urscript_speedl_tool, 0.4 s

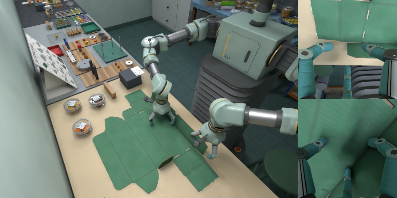R 53 787 609, 1 100 1, 85 -2 53, 100, tips 0 -58 147, 50 29 146, -50 29 146. L 229 691 390, -3 100 4, -92 -5 40, 70, tips 0 43 145, 37 -22 145, -38 -21 145. Base. Camera 805, -1 72 70, 100 2 0

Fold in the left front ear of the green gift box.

speedl(in_tool([0.001, 0.003, 0.027, 0.00, 0.00, 0.00]), a=5) # right
rq_move(75) # right
set_thumb([0.000, 0.000, 0.000]) # right
set_index([0.000, 0.000, 0.000]) # right
set_middle([0.000, 0.000, 0.000]) # right
speedl(in_tool([-0.129, -0.102, 0.004, 0.06, 0.07, -0.55]), a=5) # left
rq_move(129) # left
set_thumb([0.000, 0.000, 0.000]) # left
set_index([0.000, 0.000, 0.000]) # left
set_middle([0.000, 0.000, 0.000]) # left
set_base([0.000, 0.000, 0.000])
